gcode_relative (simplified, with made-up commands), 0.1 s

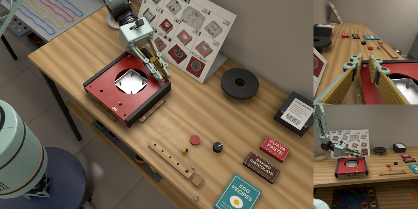R 162 -685 86, -86 -42 -27, -44 90 0, 21. Base. Camera -534 -585 947, 54 -6 -84, -12 -99 0

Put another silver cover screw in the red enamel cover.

G91 G1 X-21.7 Y-2.4 Z5.2 A1.0 B-3.2 C-3.5 S20.6
